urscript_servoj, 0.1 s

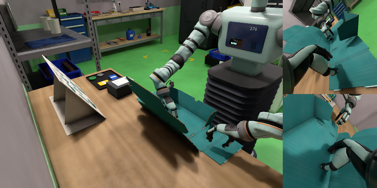R joints 48 16 -24 70 85 -88 -24, 542 -40 815, 2 2 -100, 20 98 2, 45, tips 13 10 104, 17 68 106, 4 68 105. L joints 38 42 -23 81 111 -80 -33, 528 200 844, 3 -19 -98, -32 93 -19, 36, tips 13 -15 104, 18 -64 105, 4 -64 105. Torso joints 252. Base. Camera 1024 428 1355, -48 -71 -52, -81 58 -4
servoj([0.8302, 0.2717, -0.4187, 1.2173, 1.4819, -1.5349, -0.4237]) # right
rq_move(112) # right
set_thumb([0.013, 0.010, 0.104]) # right
set_index([0.017, 0.068, 0.106]) # right
set_middle([0.004, 0.068, 0.105]) # right
servoj([0.6556, 0.7259, -0.3970, 1.4056, 1.9312, -1.3910, -0.5751]) # left
rq_move(140) # left
set_thumb([0.013, -0.015, 0.104]) # left
set_index([0.018, -0.064, 0.105]) # left
set_middle([0.004, -0.064, 0.105]) # left
set_torso([0.252])
set_base([0.000, 0.000, 0.0000])

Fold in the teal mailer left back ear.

servoj([0.8062, 0.2626, -0.4068, 1.1973, 1.4793, -1.4976, -0.4743]) # right
rq_move(122) # right
set_thumb([0.019, 0.014, 0.105]) # right
servoj([0.8343, 0.6480, -0.3984, 1.0242, 2.0102, -1.4600, -0.6606]) # left
rq_move(139) # left
set_thumb([0.013, -0.014, 0.105]) # left
set_middle([0.004, -0.064, 0.106]) # left
set_base([0.000, 0.000, 0.0002])
